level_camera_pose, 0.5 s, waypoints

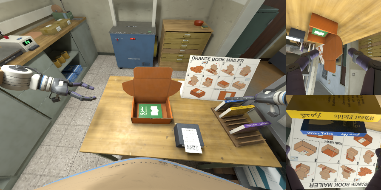R 564 451 342, -8 77 63, -99 0 -13, 126, tips 0 -93 133, 0 93 134. L -250 374 310, 72 64 26, -44 13 89, 62, tips 0 39 146, 0 -39 147. Base. Head 0 52. Camera 1466, 0 79 62, 100 0 0
R641613335492577563401500487126t500500500i500500500 L437594327572564526456513589062t500500500i500500500 B500500500 E500500

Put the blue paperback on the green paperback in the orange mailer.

R641613336492577563401500487126 Lt500499500
